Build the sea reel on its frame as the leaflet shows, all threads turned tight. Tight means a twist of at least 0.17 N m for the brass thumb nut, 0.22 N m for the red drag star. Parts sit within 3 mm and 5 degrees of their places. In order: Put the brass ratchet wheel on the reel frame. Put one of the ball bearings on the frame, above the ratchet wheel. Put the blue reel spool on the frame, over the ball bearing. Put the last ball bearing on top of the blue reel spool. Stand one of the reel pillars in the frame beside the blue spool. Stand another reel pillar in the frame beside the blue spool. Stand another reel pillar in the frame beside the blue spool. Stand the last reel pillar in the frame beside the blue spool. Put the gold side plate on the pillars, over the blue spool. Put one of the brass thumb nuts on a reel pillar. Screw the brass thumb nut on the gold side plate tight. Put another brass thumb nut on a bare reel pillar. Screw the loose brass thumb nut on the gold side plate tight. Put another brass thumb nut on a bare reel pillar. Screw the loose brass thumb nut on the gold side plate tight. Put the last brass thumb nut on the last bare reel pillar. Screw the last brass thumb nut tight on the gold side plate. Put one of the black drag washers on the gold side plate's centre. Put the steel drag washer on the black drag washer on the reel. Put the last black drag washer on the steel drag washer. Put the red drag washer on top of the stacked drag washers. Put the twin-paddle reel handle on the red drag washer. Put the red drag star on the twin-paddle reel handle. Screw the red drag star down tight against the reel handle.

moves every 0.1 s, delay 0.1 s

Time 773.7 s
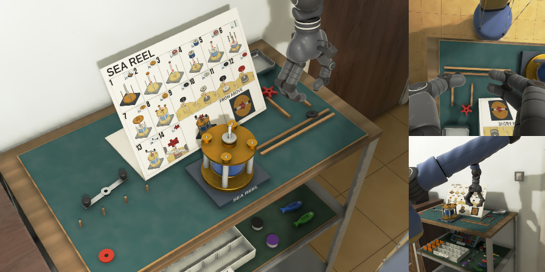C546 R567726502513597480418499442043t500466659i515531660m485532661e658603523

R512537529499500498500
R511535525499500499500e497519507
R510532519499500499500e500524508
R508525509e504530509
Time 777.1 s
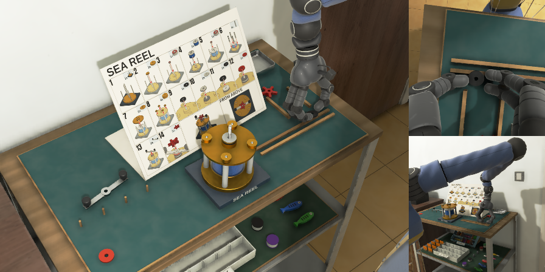C546 R576756515517595475421498438028t500473659i515524660m485524660e657621530

Rt500503500i500495500m500495500
Rt500504500i500495500m500495500
Rt500499500i500499500m500499500
Rt500501498i500499499m500499499
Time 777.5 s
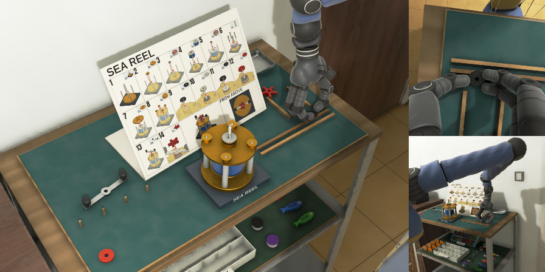C546 R575756515517595475421498438022t500475660i515519661m485520661e657621530

Rt500503497i500497498m500497498
Rt500504498
R500493499t500505499m500496499
R498486500500499501500
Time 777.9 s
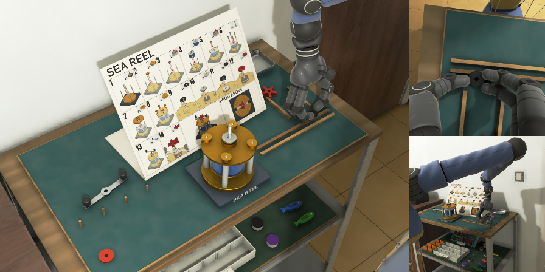C546 R576755515517595475421498438022t500475659i515519660m485520660e657621530

R492481499501499501500t500505498i500496499e499491498
R485478497502500501500e490487497
R475475490503501501500
R467472482503501501500
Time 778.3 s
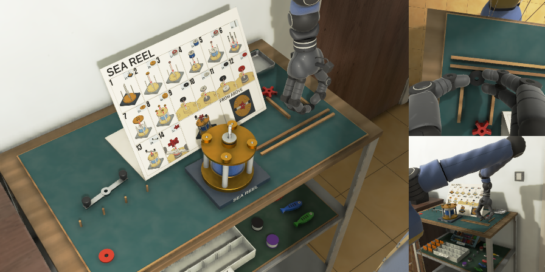C546 R569747514516596478422498438022t500475659i515519661m485520661e654616528

R462470477503500502500
R460470474504500503500e473483495
R460471472504501503500e472483494
R460472472504501503500e472485494
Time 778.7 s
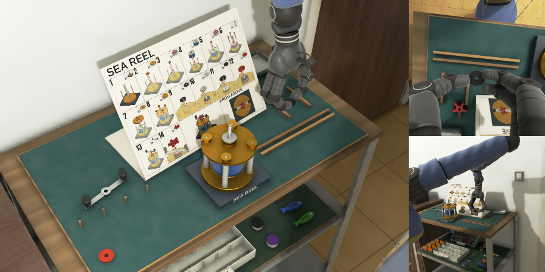C546 R552735504512598484421500438022t500475659i515519661m485520661e642608526

R460473472503501503500e473486494
R461472470503501503500e471484492
R463472468504501503500e471484491
R464472466504501503500e471484489
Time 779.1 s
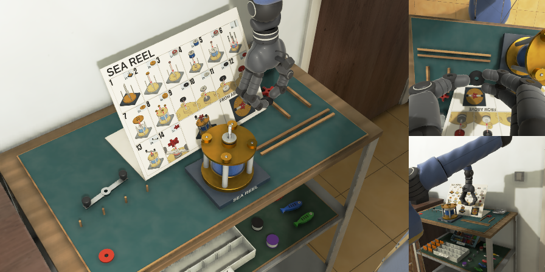C546 R535723492508599489420500440022t500475659i515519661m485520661e629600522

R466472464503501503500e472484488
R468472463503501503500e473483487
R473473460504501503500e475483487
R479475456504501503500e475485486
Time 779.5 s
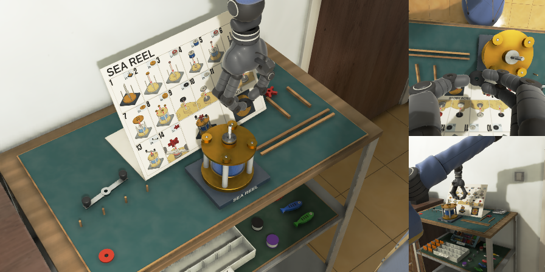C546 R522712477504600495419500441022t500475659i515519661m485520661e616592516

R484479457503501503500e480487488
R487484462503500503500e482489489
R491494471502500502500e485496493
R494503480e488502497
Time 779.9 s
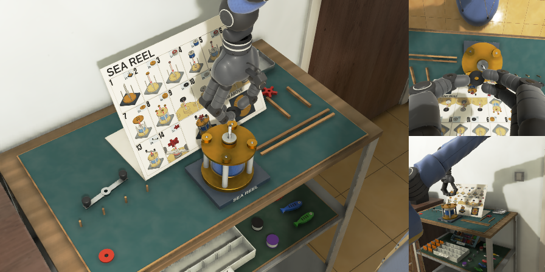C546 R516706461500600500419500442022t500475659i515519661m485520661e606586510

R497508490
R499509496
R500506498500500501500
R500503498
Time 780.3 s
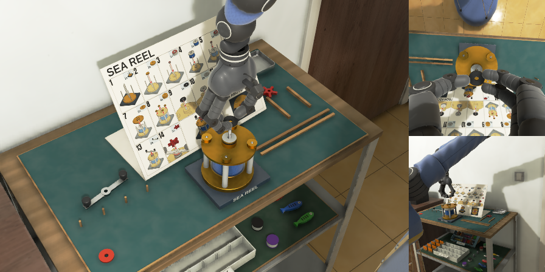C546 R515710459500600500419500442022t500475659i515519661m485520661e604588510

R500501498
hold
R500499499
hold
hold
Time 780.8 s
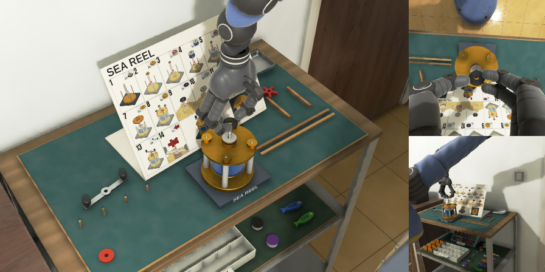C546 R515710459500600500419500442022t500475659i515519661m485520661e604588511

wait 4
R500500499
R500501500
R500503499
R500504499
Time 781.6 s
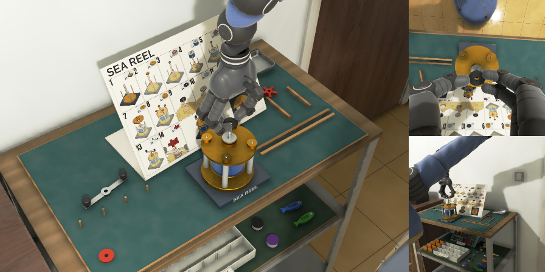C546 R515711459500600500419500442022t500475659i515519661m485520661e604589511

R500504498
R500504498
R501504498
R501505499
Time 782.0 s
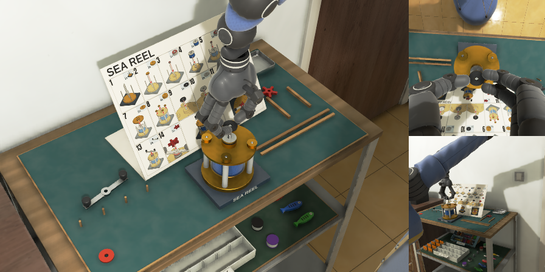C546 R515714459500600500419500442022t500475659i515519661m485520661e603591512

R500505499
R500504498
R500504498
R500505498
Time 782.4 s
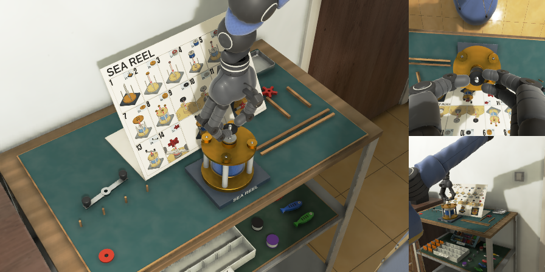C546 R515716459500600500419500442022t500475659i515519661m485520661e602592512

R500505499
R500505499
R500504499e499502501
R500504498
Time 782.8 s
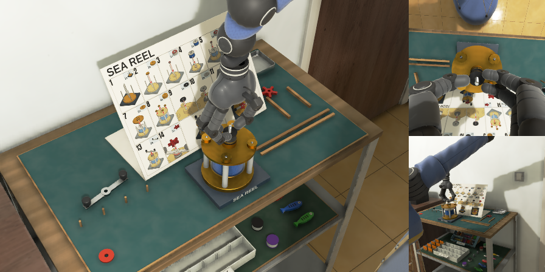C546 R515719460500600500419500442022t500475659i515519661m485520661e601593513

R500504498
R500505498
R500505499
R500505499
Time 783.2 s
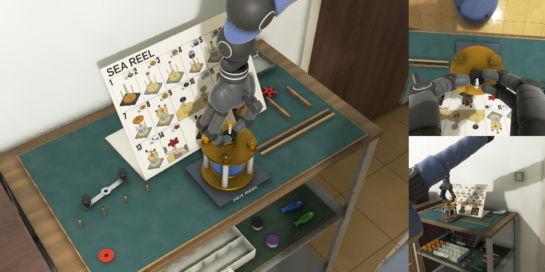C546 R515721459500600500419500442022t500475659i515519661m485520661e600595513

hold
R500500498
hold
hold
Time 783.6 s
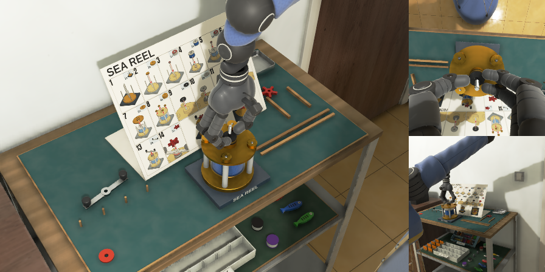C546 R515722459500600500419500442022t500475659i515519661m485520661e600595513

hold
Rt500504498i500496498
R500497498t500502499i500498499m500498499
R500490498t500499500i500501500m500501500
R500482499t500498500i500502500m500502500
R500474499t500497500i500504500m500504500
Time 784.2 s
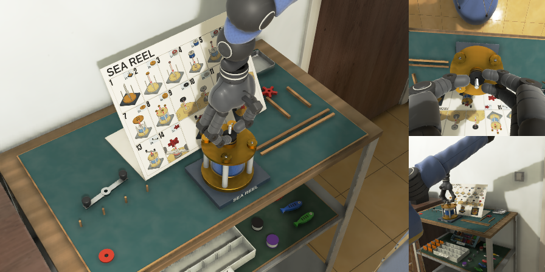C546 R515718459500600500419500442023t500474659i515520661m485521661e601593513

R499471498t500492500i500510500m500509500e508484494
R490477495i500511500m500510500e497486491
R479486492i500508499m500507499
R465497488500499499500
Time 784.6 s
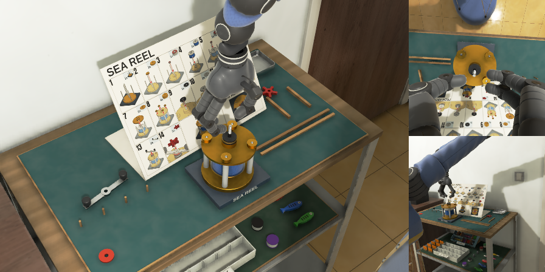C546 R511709458500600500419500442040t500467659i515530661m485530661e600588509

R455505485500498499500
R452511479501498500500e452508481
R454515474501498501500e453509480
R458518469500498501500e454513480
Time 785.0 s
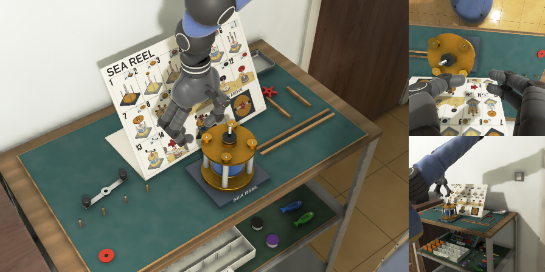C546 R491714450501600500421501439042t500466659i515531660m485531660e580590501

R462520467500498501500t500501499e455517479
R464522465500498501500e456519478
R465523463500498501500e457519477
R467523461500498501500e458520475
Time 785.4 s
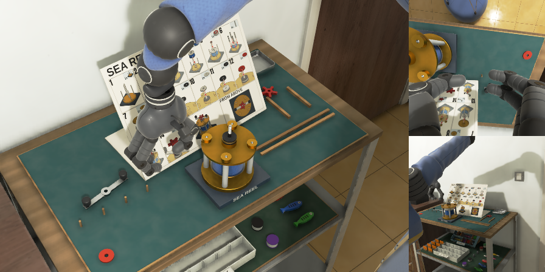C546 R475723436501600500422501437041t500467658i515531660m485531660e560597490

R469524460501498501500e460521474
R470525460501498501500e461522472
R470524460500498501500e463522471
R471525460500498501500e465522470
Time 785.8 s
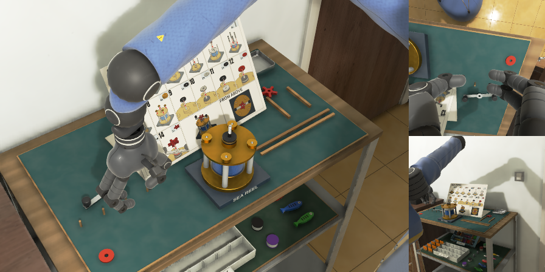C546 R461734420501600500424501435041t500467658i515531660m485531660e542605477

R471526461500498501500e466524469
R473526464500498501500e470524471
R477525468e474523473
R483522476500499501500
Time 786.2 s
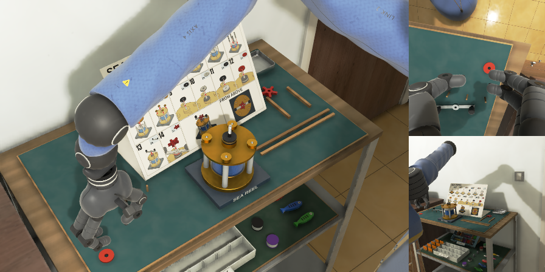C546 R449746405501600500426501433041t500467658i515531660m485531660e529614464

R488518483
R494513491
R499510497
R501506500
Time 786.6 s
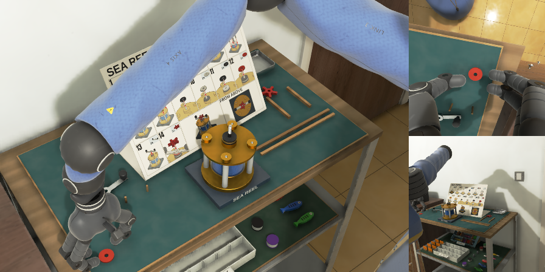C546 R446752400501600500426501432041t500467658i515531660m485531660e524620460

R502504500
hold
hold
hold
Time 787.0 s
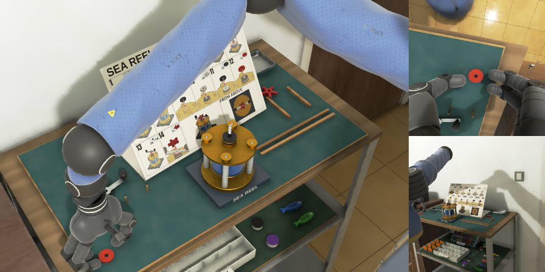C546 R446754400500600500426500432041t500467658i515531660m485531660e524621460

hold
hold
R501499500
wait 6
R501500500
R501503500
R501504499
